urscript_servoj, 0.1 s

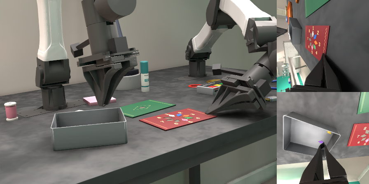R joints -8 7 107 56 87 -10, 358 -339 74, 18 2 -98, -4 100 2, 11. L joints 31 63 52 45 37 24, 431 -91 11, -23 -79 -57, 17 55 -82, 0. Camera 947 -734 236, -75 63 -21, 65 76 -5
servoj([-0.1332, 0.1176, 1.8734, 0.9694, 1.5236, -0.1674]) # right
rq_move(218) # right
servoj([0.5368, 1.0914, 0.9155, 0.7936, 0.6505, 0.4138]) # left
rq_move(255) # left

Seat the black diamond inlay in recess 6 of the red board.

servoj([0.0008, 0.1129, 1.8538, 0.9350, 1.5684, 0.0572]) # right
rq_move(252) # right
